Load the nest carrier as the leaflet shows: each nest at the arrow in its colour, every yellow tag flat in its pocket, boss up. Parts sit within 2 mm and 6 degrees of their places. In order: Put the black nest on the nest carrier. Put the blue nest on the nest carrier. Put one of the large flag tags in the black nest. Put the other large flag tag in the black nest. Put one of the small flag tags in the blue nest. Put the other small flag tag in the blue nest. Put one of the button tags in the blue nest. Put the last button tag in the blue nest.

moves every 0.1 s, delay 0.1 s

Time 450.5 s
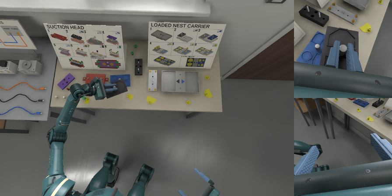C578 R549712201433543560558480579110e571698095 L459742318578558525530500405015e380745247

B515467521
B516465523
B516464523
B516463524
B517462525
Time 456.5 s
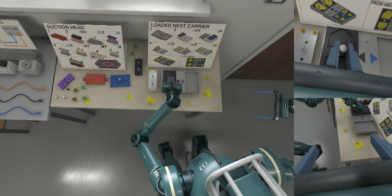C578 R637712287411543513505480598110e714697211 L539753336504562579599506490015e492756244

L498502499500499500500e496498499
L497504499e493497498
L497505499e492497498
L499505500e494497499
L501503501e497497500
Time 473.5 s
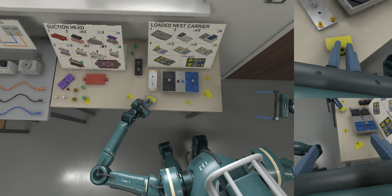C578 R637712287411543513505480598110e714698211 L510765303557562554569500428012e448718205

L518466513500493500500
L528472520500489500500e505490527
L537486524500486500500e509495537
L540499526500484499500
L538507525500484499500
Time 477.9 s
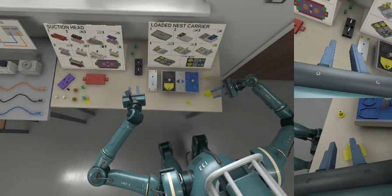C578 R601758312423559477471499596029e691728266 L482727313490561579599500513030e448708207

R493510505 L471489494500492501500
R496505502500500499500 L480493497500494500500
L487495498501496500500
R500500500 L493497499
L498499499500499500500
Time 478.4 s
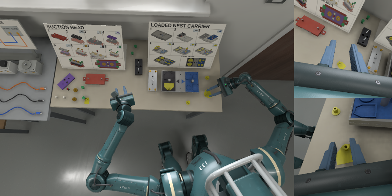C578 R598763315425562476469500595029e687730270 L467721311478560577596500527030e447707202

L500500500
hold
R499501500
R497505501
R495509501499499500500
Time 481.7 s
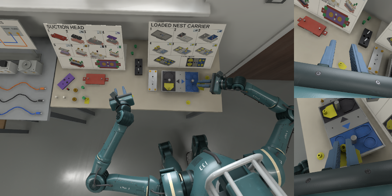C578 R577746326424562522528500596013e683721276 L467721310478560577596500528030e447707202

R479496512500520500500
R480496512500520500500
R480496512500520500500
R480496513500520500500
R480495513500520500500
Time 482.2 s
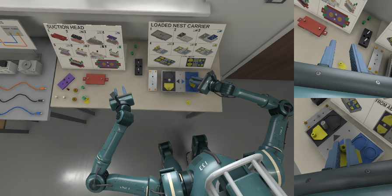C578 R566744333437562547560500580013e672720283 L467721310478560577596500528030e447707202

R480495512500520500500
R481495512500520500500e463498512
R480496512501520500500e460495511
R480496512501520500500
R480497512500520500500
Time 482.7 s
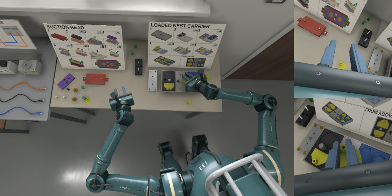C578 R556741339458561567585501553013e652719290 L467721310478560577596500528030e447707202

R481498512500519500500
R480500511500519500500
R480503511500520500500
R480507511500520499500e450492494
R481516511500519499500e452488491
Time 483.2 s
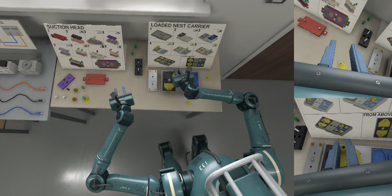C578 R545741345484561577598501520013e628718291 L467721310478560577596500528030e447707202

R483522510501517500500e455488489
R488525506501511500500e469495490
R494523503500506500500e482500493
R498519501e490502497
R499514501e495503499
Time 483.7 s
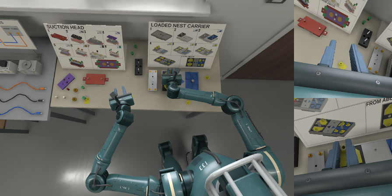C578 R538751350504561579600500494013e608714286 L467721310478560577596500528030e447707202

R499508500
hold
hold
hold
R501502498500502500500
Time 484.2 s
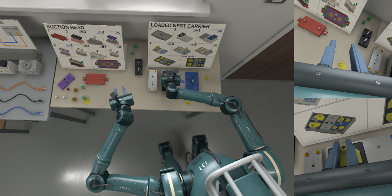C578 R538755350504561579600501494013e607715286 L467721310478560577596500528030e447708202

R501504497
R500505497
R500504499500501500500
R500504500
R500504500
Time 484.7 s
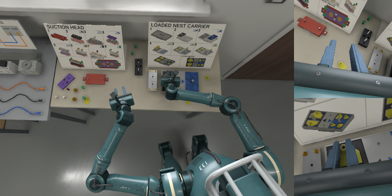C578 R538757349506561579600501491013e607716286 L467721310478560577596500528030e447708202

R500503500
hold
hold
R500502500499500500512
hold
hold
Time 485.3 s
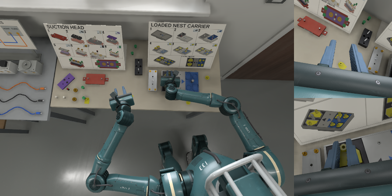C578 R538758349506561579600501491019e606717285 L467721310478560577596500528030e447708202

hold
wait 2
R500490500 L501509500500501500497
R502481500500499500500 L503520501500502500497
R512474500500496500500 L505533501501503500500
R525472499500492500505 L507541501501504501500
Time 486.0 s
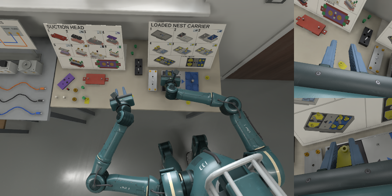C578 R538754349506561579600501492025e607715286 L467725311479560577596500527027e447708202

R537472498500489500500 L509548501501505501500e499505494
R543474497500487500500 L509552501501505500500
R547477497500485500500 L508552500501505500500
R548480497500485500500 L507549500501504500500
R549481497500485500500 L506538500501504500500
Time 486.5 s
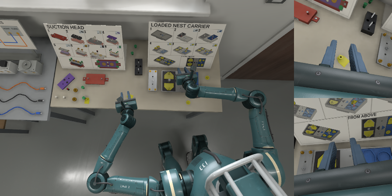C578 R556740347490561579599501512030e636707292 L471750311485558580598500519027e447713199

R549481497500485500500 L505527500
R550481497500484500500 L503519500500502500500
R549482497500484500500 L503513500
R549482497500484500500e557493470 L501507500
R549482496500485500500
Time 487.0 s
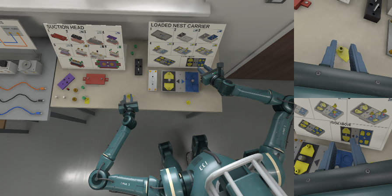C578 R582730346468561573592500540030e672705284 L474764311489558581599500514027e448716200

R547483496500486500500
R543484497500486500500
R534487498500489500500
R525490499501492500500
R517494499500495500500
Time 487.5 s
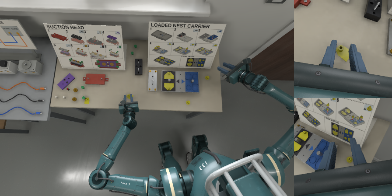C578 R605722343451560563579500561030e693703267 L474764311489558581599500514027e448717200

R512496500500496500500
R506498500
hold
hold
L499504504
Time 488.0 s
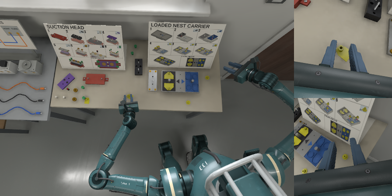C578 R611719343447560560575500566030e697704264 L474764311488558581599500514027e448717200

L498509508501500501500
R500501500 L498511507
L499509504
L500506502
L500506501
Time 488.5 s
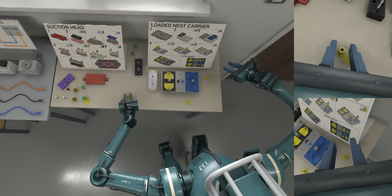C578 R611720343447560560575500566030e697704264 L473768314488557581599500514027e448719203

hold
hold
hold
L500500500500500500473
hold
hold
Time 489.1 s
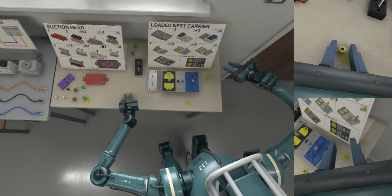C578 R611720343447560560575500566030e697704264 L473769314488557581599500514023e448719203

hold
hold
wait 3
L501491501500501500500
L505482502500502500500
L518477506500506500500
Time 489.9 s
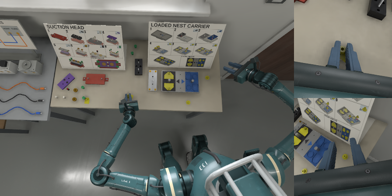C578 R611720343447560560575500566030e697704264 L473768315488557581599500514012e448719203

L532477511500511500500e501493512
L544479516500516500500e503494520
L550481518500518500500e505496525
L552485518500519500500e507497528
L553485518500519499500
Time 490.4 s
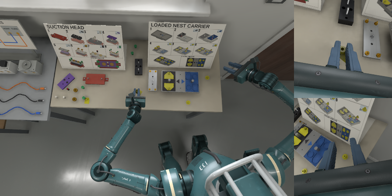C578 R611720343447560560575500566030e697704264 L491757320506557582600501492012e449716211

L553486518500519499500
L552487518501519500500
L552488518501519500500e515494534
L552488518500519500500e518491536
L552488518500519500500e521491537
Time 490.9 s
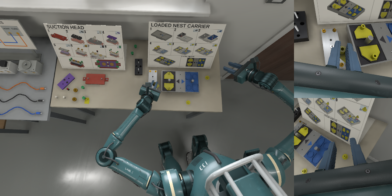C578 R611720343447560560575500566030e697704264 L519750330534557575591500459012e455714227

L552489517500518500500
L552490517501518500500
L552492518501519500500
L551497518500519500500
L551502517500518500500
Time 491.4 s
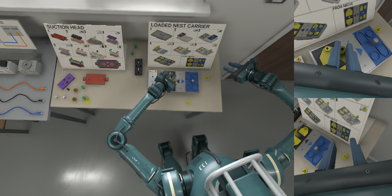C578 R611720343447560560575500566030e697704264 L546745339557557559571500430012e469713246

L548509515501517500500
L541517513501515500500
L527521509500510500500
L515520505500505500500
L506516502
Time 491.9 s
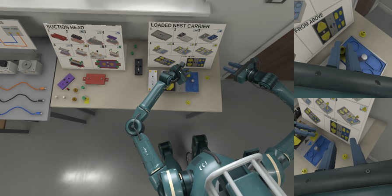C578 R611720343447560560575500566030e697704264 L569751346572557540549500413012e488721260

L502513501501501500500
hold
L500503500
hold
L500500500
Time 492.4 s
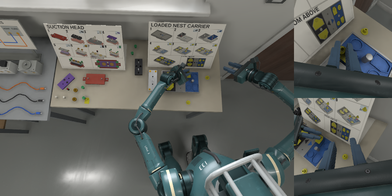C578 R611720343447560560575500566030e697704264 L571756346573556539547500412012e491725261

hold
L501500499
L502501497500501500500
L502502497
L501503498500501500500
L501504499
L501504499
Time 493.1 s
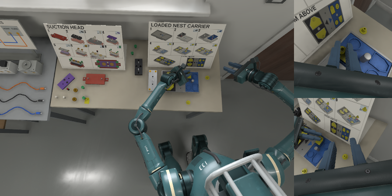C578 R611720343447560560575500566030e697704264 L571757345573556538546501411012e491725260

L500504500
L500504500
hold
L500501500
hold
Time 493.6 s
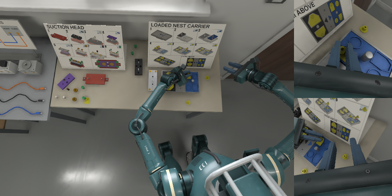C578 R611720343447560560575500566030e697704264 L572759345573556538546501411012e491726260

hold
L500500500500500500513
hold
hold
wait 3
L500490500
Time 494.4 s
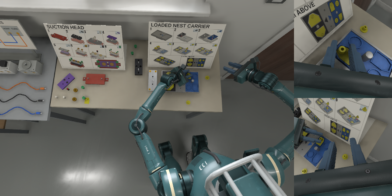C578 R611720343447560560575500566030e697704264 L572759345573556538546500411025e491726260

L498479499500499500500
L488470497500495500500
L476469495500490500503
L464476493500486500500
L457488490499483500500
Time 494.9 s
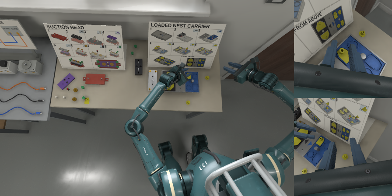C578 R611720343447560560575500566030e697704264 L567748344570556544552501415028e485719258

L453496489499481499500e464479473
L453500489500480499500e467481471
L453503489500480500500
L454506488499480500500
L453506489499480500500
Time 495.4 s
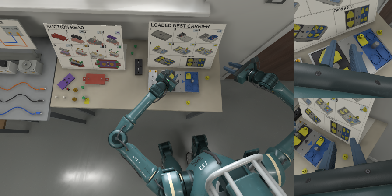C578 R611720343447560560575500566030e697704264 L542745339551556565578501438028e467710244

L453507489499481500500
L453508489500481500500
L453507489500480500500
L452507489499480500500e488504478
L452507489499480500500e489504478
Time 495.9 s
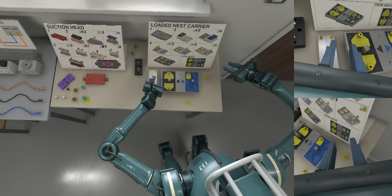C578 R611720343447560560575500566030e697704264 L517749333525557579595501469028e457713231

L452507489500480500500e491504480
L453507489500480500500e493503483
L453507489500480500500
L453507489500480500500
L452507489500480500500
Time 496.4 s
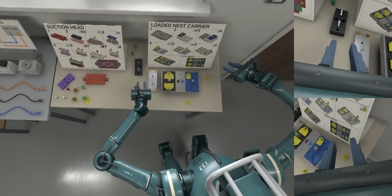C578 R611720343447560560575500566030e697704264 L492752328495557582600500506028e452715220

L452507489499480500500
L452507488499480500500
L452507488500480501500e498500493
L453507488500480501500e498499494
L452506488500480500500e499498497
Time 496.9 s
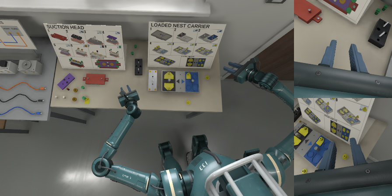C578 R611720343447560560575500566030e697704264 L467756322466557575591500541028e450716214

L452507488500480500500
L452507488500480500500
L453507488500480500500
L453506488500480500500
L453506488500480500500
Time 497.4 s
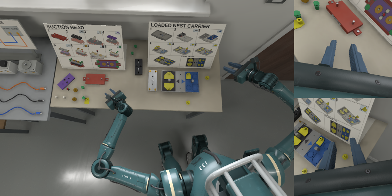C578 R611720343447560560575500566030e697704264 L441760316442557558570500571028e450716213

L453506488500480500500
L454507488499480500500
L458506489500482501500e504500513
L466504491500486501500
L475502493500490500500
